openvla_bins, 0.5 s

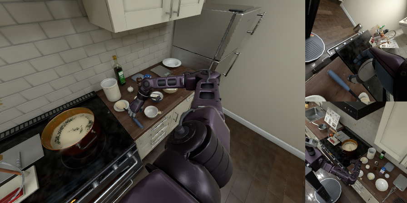R -90 76 607, -10 59 80, -64 58 -51, 39, tips 12 13 105, 17 65 105, 3 65 105, -11 66 102, -23 67 91. Base. Camera 651, 0 -67 -74

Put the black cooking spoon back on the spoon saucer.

done
